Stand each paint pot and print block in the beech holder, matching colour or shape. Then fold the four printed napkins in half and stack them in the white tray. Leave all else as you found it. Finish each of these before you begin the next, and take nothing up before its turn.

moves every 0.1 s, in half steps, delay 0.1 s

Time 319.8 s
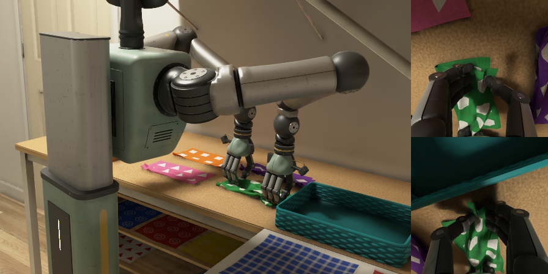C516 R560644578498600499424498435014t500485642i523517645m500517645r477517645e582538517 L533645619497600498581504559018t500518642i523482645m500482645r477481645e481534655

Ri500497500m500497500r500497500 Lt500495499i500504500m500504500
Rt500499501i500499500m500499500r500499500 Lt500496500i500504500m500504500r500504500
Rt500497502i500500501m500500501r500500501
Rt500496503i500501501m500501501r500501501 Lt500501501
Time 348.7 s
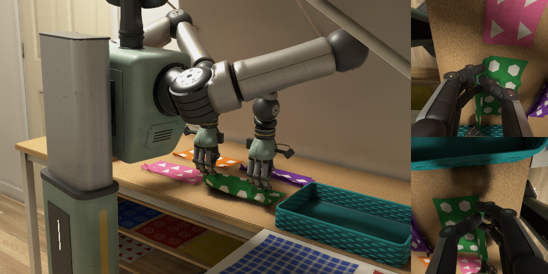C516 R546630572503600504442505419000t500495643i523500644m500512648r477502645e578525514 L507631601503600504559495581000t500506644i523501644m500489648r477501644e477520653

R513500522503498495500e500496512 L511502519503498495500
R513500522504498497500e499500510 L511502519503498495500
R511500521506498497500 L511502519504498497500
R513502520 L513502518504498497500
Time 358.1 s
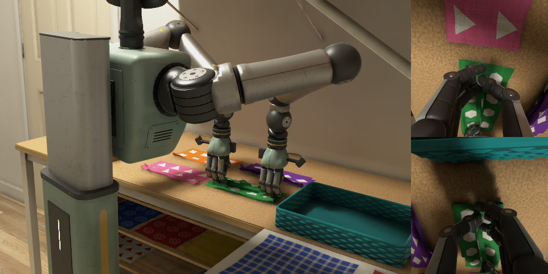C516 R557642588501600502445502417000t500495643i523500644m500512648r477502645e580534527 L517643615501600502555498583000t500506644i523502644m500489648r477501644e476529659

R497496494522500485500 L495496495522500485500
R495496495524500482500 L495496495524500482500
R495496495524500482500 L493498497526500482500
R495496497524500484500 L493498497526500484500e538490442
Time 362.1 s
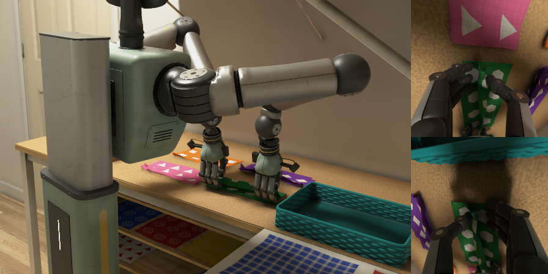C516 R555642585513597520446524420023t500479645i523520647m500520647r477520646e582539516 L515643611514597520554476581024t500522645i523479647m500480646r477480646e483526649

R498502502489500508500 L498504502489500508500
R498502502485500508500 L498504500485500510500i500501500
R498502500483500510500 L498504500483500510500
R498502500485500510500 L498504500485500508500
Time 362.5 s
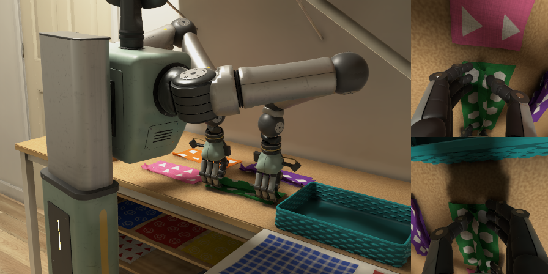C516 R555642585508599512445515418023t500479645i523520647m500520647r477520646e582538519 L515643611508599512555486582024t500522645i523480647m500480646r477480646e480528654

R498504500487500510500 L498504500487500508500i500499500
R498504500487500508500 L498504500487500508500
R498502500489500506500 L498504500489500508500
R498502500493500505500 L498504500
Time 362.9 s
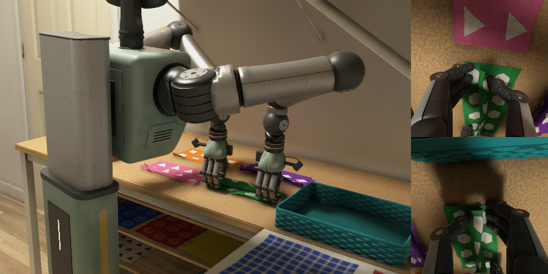C516 R555643585501600502444502417023t500479645i523519647m500519646r477520646e581538524 L515644611501600501556498583024t500522645i523482646m500480646r477481646e477530659

L498502498498500500500i500497501
L498502498498500500500i500497501
hold
Li500496501
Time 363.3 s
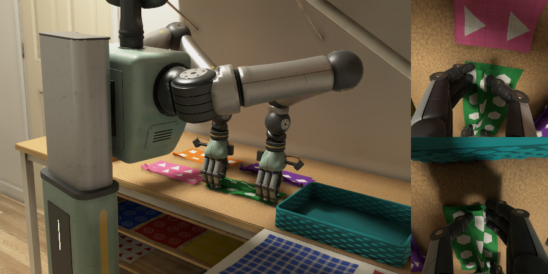C516 R555643585499600499444498417023t500479645i523519647m500519646r477520646e581538525 L515644612499600498556502583024t500521645i523481646m500480646r477481646e476531660

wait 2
R498502502t500495500i500504500m500504500r500504500 L498502502t500505501i500491501m500496500r500495500
R501502504t500490500i500508500m500508500r500507500 L501502504t500510501i500487501m500493500r500492500
R501502504t500485500i500510500m500512500r500510500 L501502506t500516500i500482500m500490500r500489500
R503502506t500481500i500512500m500515500r500511500 L501502506t500520500i500480500m500489500r500489500
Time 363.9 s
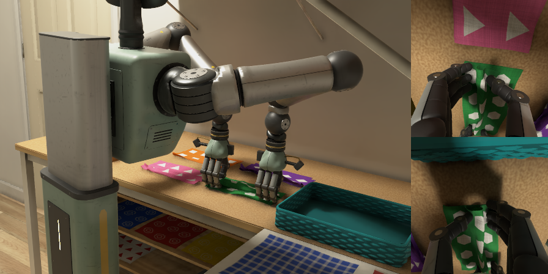C516 R555644585499600498444498417027t500477644i523523647m500522646r477523646e581539526 L515644612499600498556503583028t500523645i523476646m500477646r477477646e476531660

R503500506t500478500i500513500m500518500r500512500 L503502506t500523499i500480499m500488500r500488500
R503500506t500477499i500512500m500520499r500512500 L503502506t500524498i500480498m500488500r500488500
R503500506t500479499i500509500m500516499r500510500 L501502506t500521498i500485498m500488500
R503500506t500484499m500504500 L501502508i500501500m500492500
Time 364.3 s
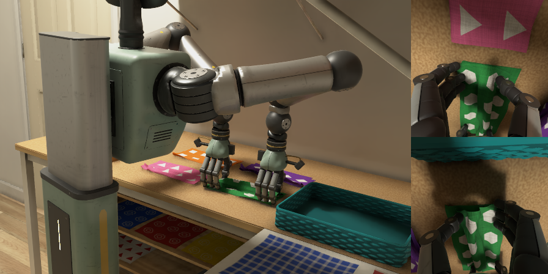C516 R556644586498600498444498417066t500457644i523537647m500541646r477536646e581539527 L516645613499600498556503583062t500543644i523453646m500464646r477463646e476531660

R501500506m500497501 L503500508i500508501m500495500r500496500
R501500506t500505501i500497500m500496501r500497500 L501500506t500494501i500505501m500503500r500503500
R503500504t500515501i500494500m500495501r500494500 L501500506t500484502i500504501m500507500r500507500
R503500504t500521500i500492499m500494500r500491499 L501500506t500478501i500505501m500510500r500510500
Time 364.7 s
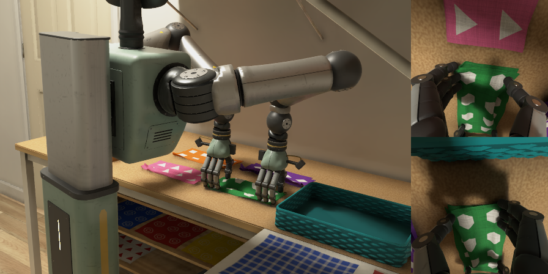C516 R557644588499600498444498417082t500445644i523541647m500545646r477541646e581539527 L517645614499600498556502583080t500555643i523454646m500457646r477458646e475531661

R501500504t500519500m500494500 L501502504
R501500504t500513500i500495500m500494500r500494500 L501502504t500487499i500506500m500507499r500507499
R501500504i500495500m500495500r500495500 L501502504t500492500i500505500m500506500r500506500
R501502504t500504500m500495500 L501502504t500496500m500505500r500505500
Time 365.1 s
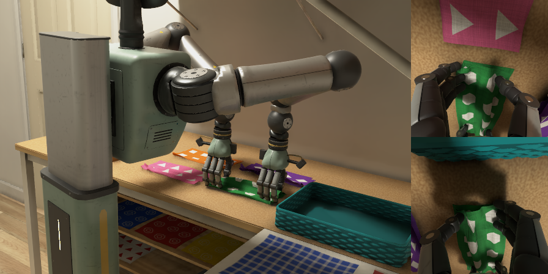C516 R558644589499600499444498417058t500463644i523533646m500539647r477533646e581539528 L517645615499600498556502583053t500537644i523458647m500467646r477467646e475531661

Ri500496500r500497500 Li500503500
Rt500501500r500497500 L498502500i500503500m500503500r500503500
Rm500497500 Lm500502500
Lt500500501
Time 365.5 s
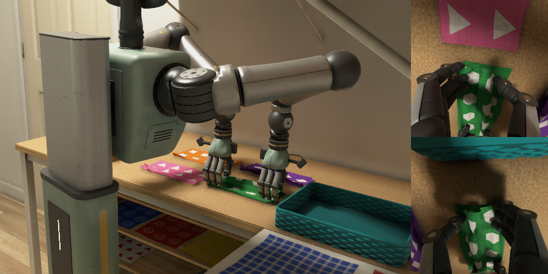C516 R558644590499600499444498417052t500466644i523528646m500535647r477528646e581539528 L518645616499600498556502583045t500534644i523462647m500472646r477472646e475531661

Rt500500501r500500501
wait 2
R498502498r500499500
Rt500498500i500503501m500501500r500502500 Lt500502500i500499500m500497501r500497501
Rt500493500i500510501m500506500r500510500 Lt500508500i500496500m500490501r500490501
Rt500488500i500515500m500510500r500516500 Lt500512500i500493500m500484500r500484500
Rt500488500i500514500m500510500r500515500 Lt500512500i500493500m500484500r500484500
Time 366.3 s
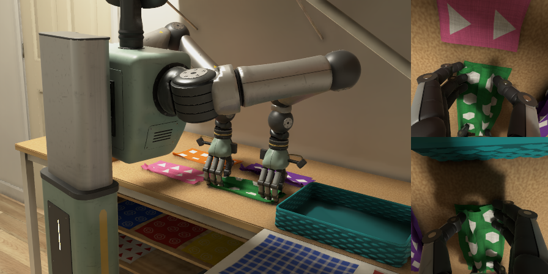C516 R558643589499600499444498417054t500465645i523534647m500536647r477533647e581539528 L518644616499600498556502583051t500536644i523461647m500468647r477468647e475531661

Rt500487500m500509500 Lt500511501m500487500r500486500
Rt500489500i500504500m500507500 Lt500510501m500491500r500490500
Rt500490500 Lt500510501m500494500
Rt500492500 Lt500510500m500499500r500500499
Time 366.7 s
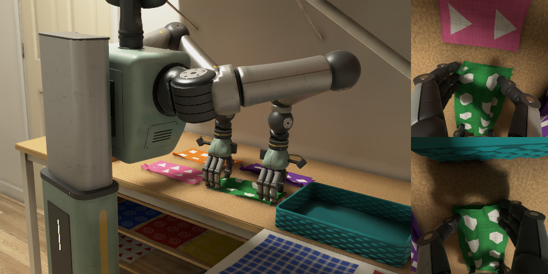C516 R558644589499600499444498417075t500454645i523545647m500546647r477545647e581539528 L518644616499600498556502583073t500543645i523455647m500453647r477452647e475531661

Rm500499500 Lm500502500r500503500
Rm500501500 L498502502t500509499m500503500
R498500498t500504500i500498500m500498500r500498500 Lt500501500i500502500m500501500
Rt500509500i500496500m500496500r500496500 Lt500493500i500505500m500503500r500504500
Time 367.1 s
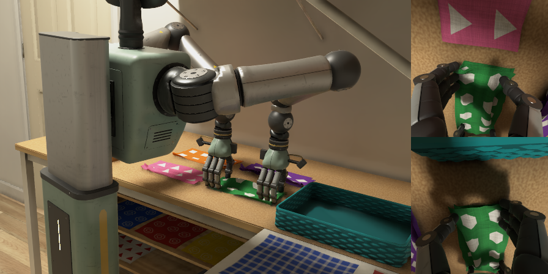C516 R558644589499600499444498417079t500451645i523545647m500547647r477545647e581539528 L518644616499600498556502583077t500549645i523455647m500454647r477454647e475531661

Rt500513500i500494500m500494500r500494500 Lt500486500i500507500m500505500r500506500
Rt500511500 Lm500505500
Rt500507500i500496500m500496500r500496500 L495502497t500490500i500504500m500505500r500504500
R495500497i500497500m500496500r500496500 Li500504500m500504500r500504500
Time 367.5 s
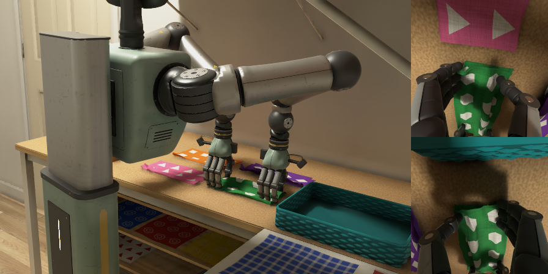C516 R558644589499600499444498417066t500459645i523539647m500543647r477540647e581539528 L518644616499600498556502583065t500541645i523461647m500458647r477459647e475531661

Ri500497500 Lt500496500
L495502497
Rm500498500 Lt500497500m500502500
Rt500502500 Lt500498500
hold
Rt500501500 L495502497
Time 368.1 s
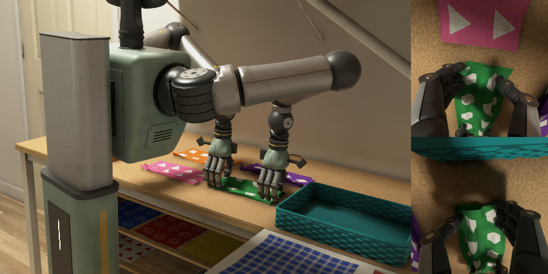C516 R558644589499600499444498417062t500460645i523536647m500539647r477537647e581539528 L518644616499600498556502583062t500540645i523464647m500461647r477462647e475531661

Lt500498500
hold
Lt500498500
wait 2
R496488499502500498500t500501500i500501500m500500499 L496490499502500500500t500499500i500499500m500499500r500499500
R498474498504500497500t500497500i500504500m500503500r500504500 L496476499504500499500t500503500i500495500m500496500r500496500
R500460500t500492500i500510500m500508500r500510500 L500460500502502498500t500508500i500490500m500492500r500491500e491470495
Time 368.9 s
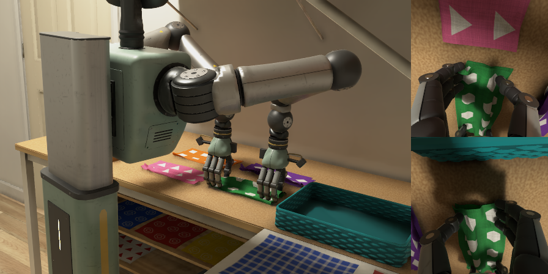C516 R558642589500600499444499417061t500460645i523537647m500539646r477537647e581538528 L518643616499600500556501583061t500540645i523464647m500461647r477462647e475531661

R501452504502502500500t500489500i500511500m500509500r500512500e495470495 L503452506t500510500i500488500m500491500r500490500e485464496
R506452513502504498500i500509500 L510454517502502498500t500508500e486468500
R513456520 L515458522504504497500
R518464526504502497500 L520466529504504497500
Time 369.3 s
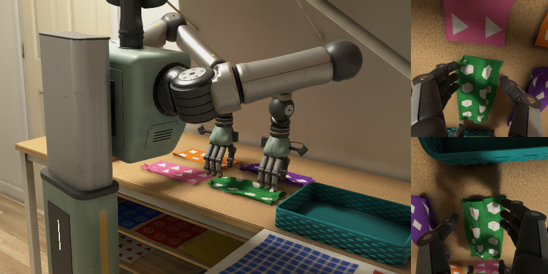C516 R559632591501600501443501418079t500451645i523548647m500548646r477548647e580532525 L519633618501600501557499582079t500549645i523452647m500452647r477452647e472523660

R522470527505502495500 L525470533506502497500
R522472529507502495500 L525472533507502495500
R522472529507502495500 L525472531505502495500
R520474527505502495500 L523474531506502497500
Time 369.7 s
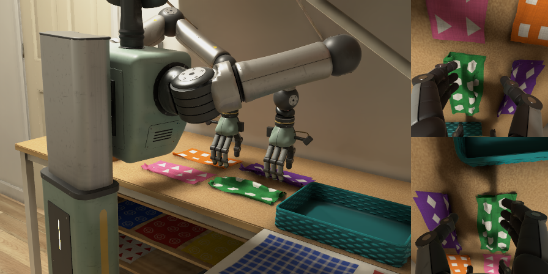C516 R564626597503600505442506419081t500450645i523549647m500548646r477549647e579529526 L525627625504600505559494581081t500550645i523452647m500451647r477451647e470519660

R518476526503502495500 L520478527506502497500
R513482518504502497500 L515484520503502495500
R508488511 L508488513
L503492506502500500500
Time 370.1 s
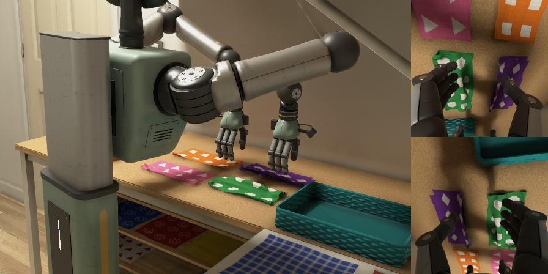C516 R568622602506599508441510420081t500450645i523549647m500548646r477549647e578527527 L530623631506600508560490580081t500550645i523452647m500451647r477451647e469516659

L498498500502500500500
R498498500 L498500498
R498498500
L498498500
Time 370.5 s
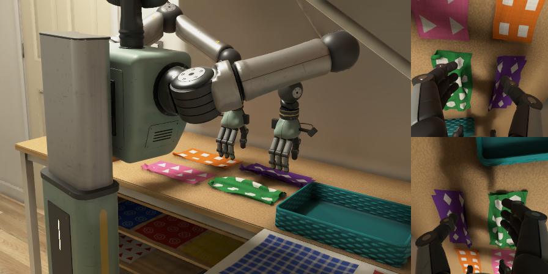C516 R569621602506599508441510420081t500450645i523549647m500548646r477549647e578527528 L530622631506599508560490580081t500550645i523452647m500451647r477451647e469516659

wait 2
R500502502t500506500i500497500m500496500r500497500 L500502502t500495500i500503500m500503500r500503500
R503506508t500509500i500494500m500492500r500493500 L505506505t500492500i500507500m500507500r500507500
R506510513t500512500i500491500m500490500r500490500 L509510509498500500500t500489500i500510500m500510500r500510500
R506512515498500500500t500509500i500489500m500489500r500489500 L512512510t500491500i500511500m500511500r500511500
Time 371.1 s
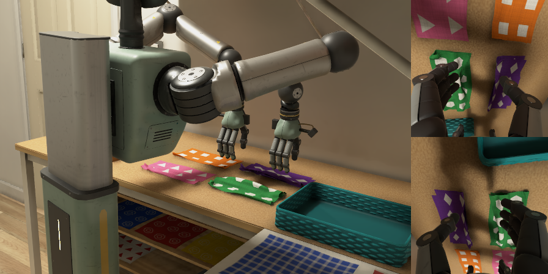C516 R569622603506599508441510420074t500454645i523546647m500545646r477546647e578528528 L531623632506599509560489580075t500546645i523454647m500454647r477454647e469516659

R507512517t500507500i500488500m500489500r500489500 L514514512498500502500t500493500i500511500m500511500r500512500
R506514515498500500500t500508500i500489500m500495500r500489500 L514514512498498502500t500492500i500510500m500510500r500510500
R508514515498500502500t500504500i500495500m500495500r500495500 L512512510t500495500i500505500m500505500r500505500
R508512515t500505500i500496500m500496500r500496500 L512512510498500500500t500495500i500504500m500504500r500504500
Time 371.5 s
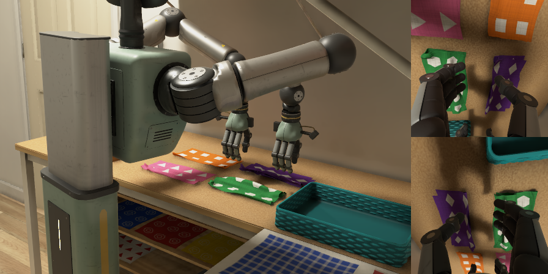C516 R571625607505600507441509420052t500463645i523533647m500533646r477533647e578529533 L534626634505600507559492580053t500537645i523467647m500467647r477467647e471519659

R508512515498500500500t500501500i500498500m500499500r500499500 L514512512t500498500i500501500m500501500r500501500
R508512515t500506499i500496499m500498500r500496499 L514514512498500500500t500494498i500504499m500504499r500503499e511510492
R509512517498498500500t500503500i500499500r500499500 L512514510t500497500i500501500m500501500r500501500
R508512515t500504500i500498500m500498500r500498500 L512512510498500502500t500495499i500503500m500503500r500502500
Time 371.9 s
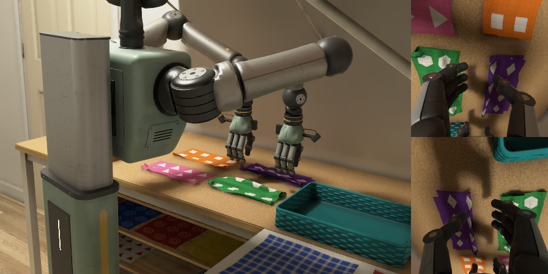C516 R574628610504600505441507420046t500467645i523530647m500531646r477530647e577531537 L537629637504600505559493580045t500533645i523470647m500470647r477470647e473522658

R506512515498500502500t500507498i500496499m500495499r500496499 L514512510t500500501i500499500m500499500r500500501
R508514515t500500501i500501500m500499500r500501500 L514514510498498500500
R509514517498500500500t500498500i500501500r500501500e492504527 L514512512498498500500t500501500i500499500m500499500r500499500
R506512515t500497501 L512512512498500500500
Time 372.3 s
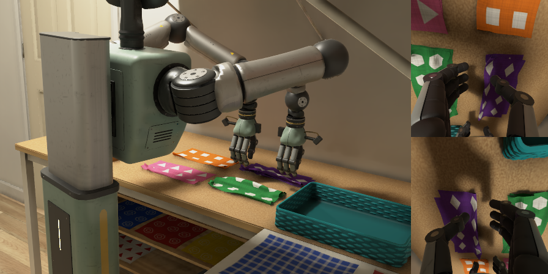C516 R576632614502600504441505420038t500472644i523527646m500527646r477527646e576534542 L541633639503600504559495581042t500530645i523471646m500471646r477471647e476524657

R506512515498500500500i500501500 L510514511498500500500
R508516513 L510516511498500502500
R508518511498500502500 L508516511498500502500
R507518509 L508518511498500500500
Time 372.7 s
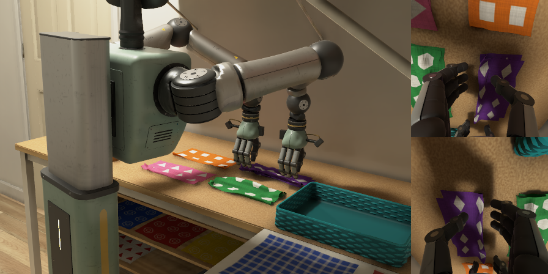C516 R578635618502600503441503419041t500469645i523529646m500528646r477528646e575535547 L544636642501600503559497581042t500531645i523471647m500471646r477471647e478528656

R506516511498500500500 L508518513498500500500
R506514513498500500500 L506516513498500500500
R508514513498500500500 L506514511498500500500
R510512515 L508512513498500500500
